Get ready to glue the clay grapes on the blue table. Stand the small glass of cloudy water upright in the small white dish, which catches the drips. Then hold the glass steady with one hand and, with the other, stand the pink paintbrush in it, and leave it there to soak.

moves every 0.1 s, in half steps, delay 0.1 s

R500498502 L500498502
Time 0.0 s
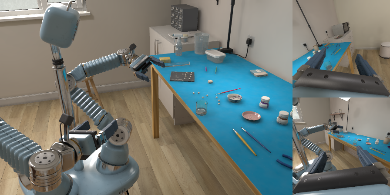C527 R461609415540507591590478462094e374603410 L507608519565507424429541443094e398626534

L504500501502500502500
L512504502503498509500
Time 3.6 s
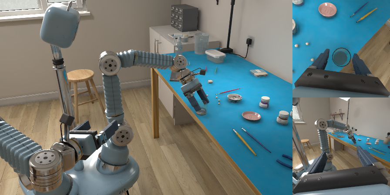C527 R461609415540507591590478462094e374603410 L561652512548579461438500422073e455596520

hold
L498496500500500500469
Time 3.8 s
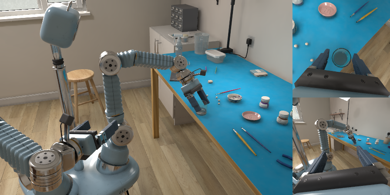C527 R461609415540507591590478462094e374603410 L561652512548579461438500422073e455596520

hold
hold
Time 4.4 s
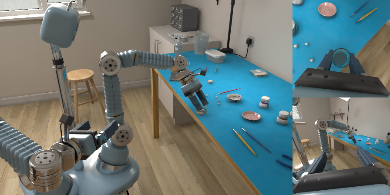C527 R461609415540507591590478462094e374603410 L561652512548579461438500422050e455596520

hold
L500496502
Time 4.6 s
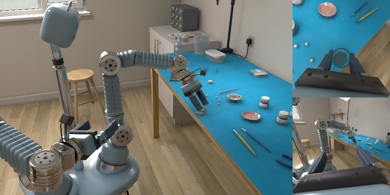C527 R461609415540507591590478462094e374603410 L561652512548579461438500422050e455596520

L502488502500498500500
L504476503500496500500
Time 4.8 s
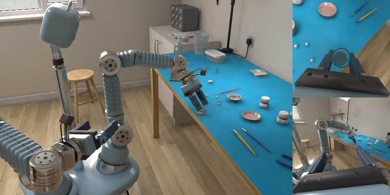C527 R461609415540507591590478462094e374603410 L561652512548579461438499422050e455596520

L511456510500492500500
L522442518500490500500
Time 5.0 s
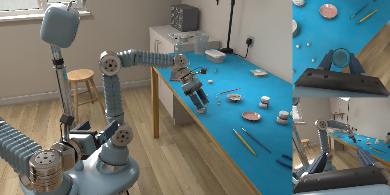C527 R461609415540507591590478462094e374603410 L562649512549579462439500421050e455596519

L539438533500484500500
L554446545502482500500
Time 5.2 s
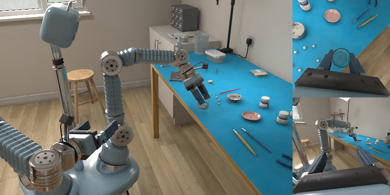C527 R461609415540507591590478462094e374603410 L565643515550579464442499418050e456595519

L570464558502482500500
L581482565500482500500
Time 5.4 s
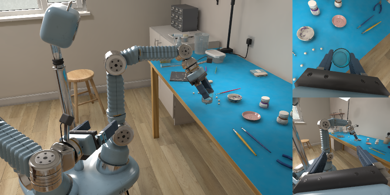C527 R461609415540507591590478462094e374603410 L571638519551580468448500415050e461595519

L584496568498482498500
L586500568500480498500
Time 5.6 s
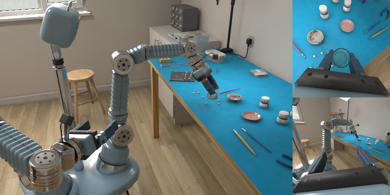C527 R461609415540507591590478462094e374603410 L579638526553580471453499412050e469596522

L584508568501482496500
L581514564501482496500
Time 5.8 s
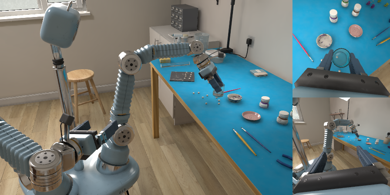C527 R461609415540507591590478462094e374603410 L588638533555580475459499409050e477598525

L568518555501484496500
L554516543500488498500
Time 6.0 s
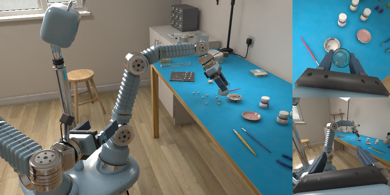C527 R461609415540507591590478462094e374603410 L596640539557579478464500407050e484600529

L536512530500492498500
L520508517500494498500
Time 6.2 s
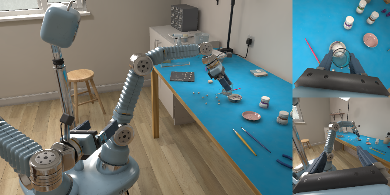C527 R461609415540507591590478462094e374603410 L601642543558579480468500405050e489602531

L509502509
hold
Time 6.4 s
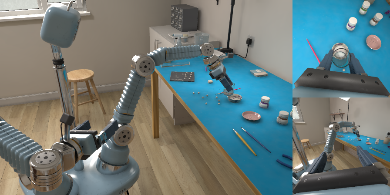C527 R461609415540507591590478462094e374603410 L602643544558579481469500405050e491604532

hold
hold
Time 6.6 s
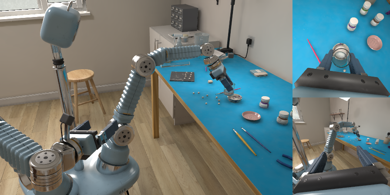C527 R461609415540507591590478462094e374603410 L603643545559579481470500405050e492604533

hold
hold
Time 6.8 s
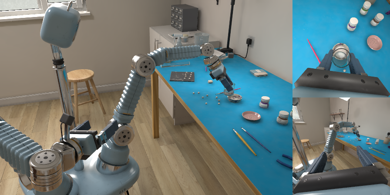C527 R461609415540507591590478462094e374603410 L603643545559579481470500405050e492604533

L496494499
L496492499
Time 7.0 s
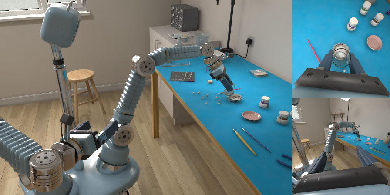C527 R461609415540507591590478462094e374603410 L603643545559579481470500405050e492604533

hold
hold
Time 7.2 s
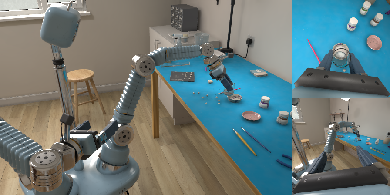C527 R461609415540507591590478462094e374603410 L603643545559579481470500405050e492604533

hold
L507496497
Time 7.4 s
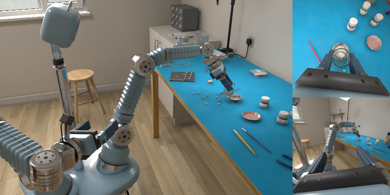C527 R461609415540507591590478462094e374603410 L603643545559579481469500405050e492604533

L517500493
L530504489
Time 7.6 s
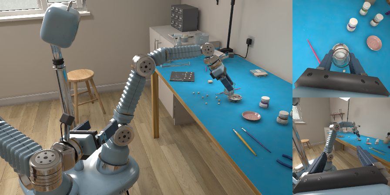C527 R461609415540507591590478462094e374603410 L604643544559579481469500405050e492604533

L534506489
L526512492
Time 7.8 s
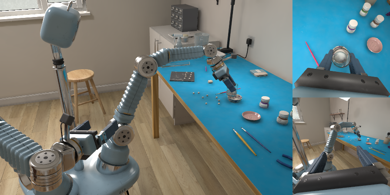C527 R461609415540507591590478462094e374603410 L607644543558579481469500405050e495605534

L515520494
L505522497
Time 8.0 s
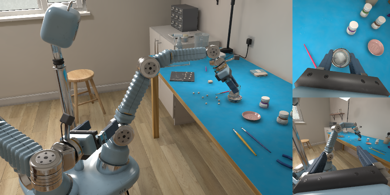C527 R461609415540507591590478462094e374603410 L610646542559579481469500405050e497607534

L500520500
L498514502
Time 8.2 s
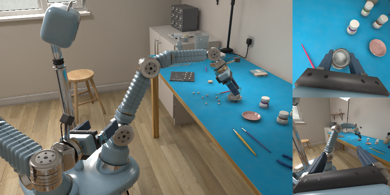C527 R461609415540507591590478462094e374603410 L610649542559579481469500405050e498607534

L498508502
hold
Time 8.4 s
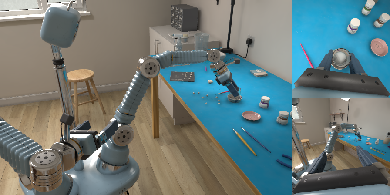C527 R461609415540507591590478462094e374603410 L610650542559579481469500405050e498607534

L496498499
hold
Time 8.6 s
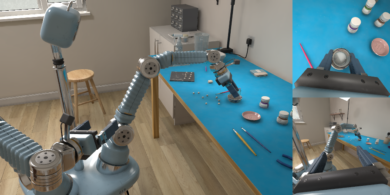C527 R461609415540507591590478462094e374603410 L610651542559579481469500405050e498607535

hold
hold
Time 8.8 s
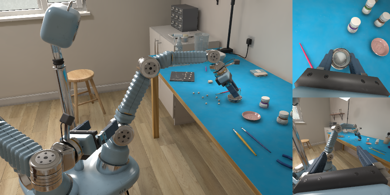C527 R461609415540507591590478462094e374603410 L610651542559579481469500405050e498607534

L494496497
L487496492
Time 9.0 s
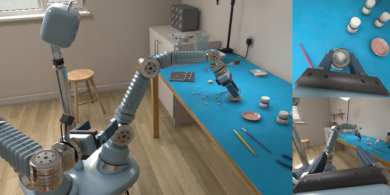C527 R461609415540507591590478462094e374603410 L610651542559579481469500405050e498607534

L476496484
L467496479
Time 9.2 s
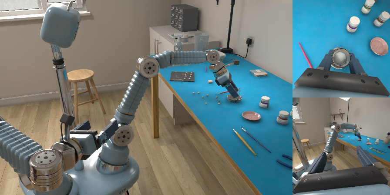C527 R461609415540507591590478462094e374603410 L609651541559579481470500405050e497606534

L464496474
L465496476
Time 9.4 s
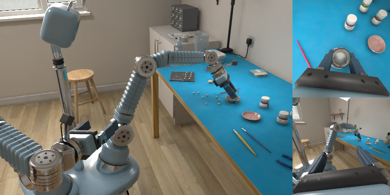C527 R461609415540507591590478462094e374603410 L606651538559579482470500405050e494605533

L473496481
L482496487
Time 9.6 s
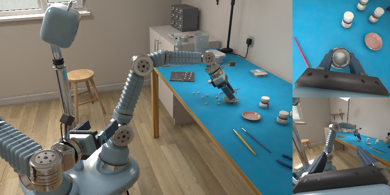C527 R461609415540507591590478462094e374603410 L603651536559579482470500405050e490603531

hold
L494496497
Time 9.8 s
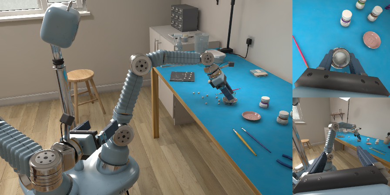C527 R461609415540507591590478462094e374603410 L601651535559579482470500405050e488602530

hold
hold
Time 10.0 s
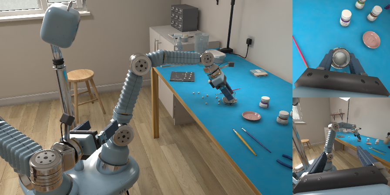C527 R461609415540507591590478462094e374603410 L601651535559579481470500405050e488602530

hold
L500496502500500500526
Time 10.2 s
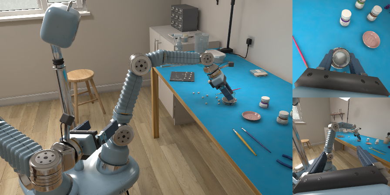C527 R461609415540507591590478462094e374603410 L601651535559579481469500405050e488602530

hold
hold
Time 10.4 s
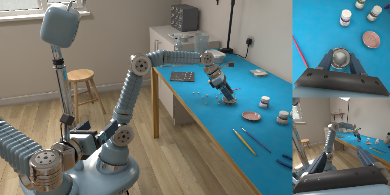C527 R461609415540507591590478462094e374603410 L601651535559579481469500405060e488602530

L498496500
hold
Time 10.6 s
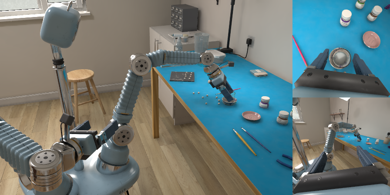C527 R461609415540507591590478462094e374603410 L601651535559579481469500405076e488602530

hold
hold
